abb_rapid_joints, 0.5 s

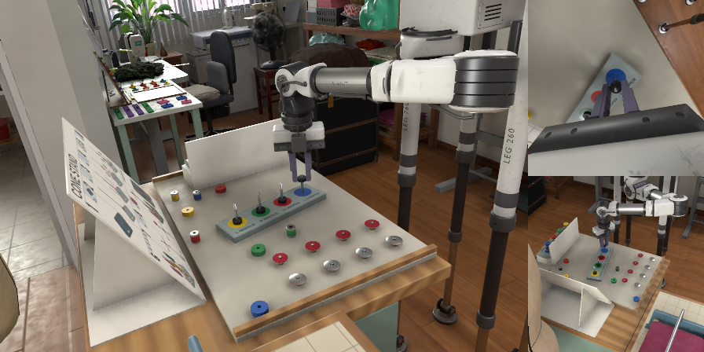R joints -58 102 86 135 78 85 46, 568 -65 73, -1 0 -100, -83 56 0, 20. Torso joints 627. Base. Camera 1040 666 501, -41 -80 -44, -86 50 -10
MoveAbsJ [-57.6,101.6,85.8,135.3,78.4,84.7,46.1], vmax, fine, tool0;
g_MoveTo 20.0;
Set_torso [627.4];
Set_base [0.0,0.0,0.0];

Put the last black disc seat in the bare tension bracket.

MoveAbsJ [-56.9,100.0,90.5,136.0,83.2,82.6,45.2], vmax, fine, tool0;
g_MoveTo 0.0;
Set_base [-0.1,0.1,0.0];
